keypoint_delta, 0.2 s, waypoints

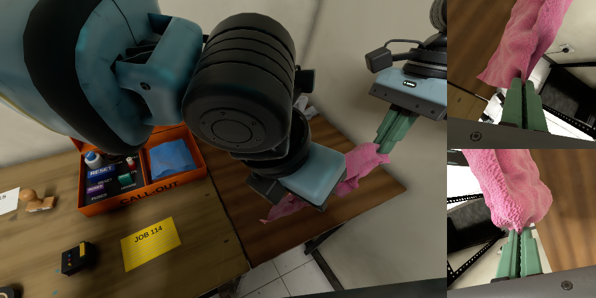R 283 262 240, -11 96 -27, -25 24 94, 2. L 112 259 147, 48 87 11, 63 -26 -73, 3. Base. Head -6 49. Camera 1308, 0 75 66, 100 0 0

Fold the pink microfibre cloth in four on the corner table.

R500492500500500500500500500 L502492498497501503503499497 B500500500 E498500
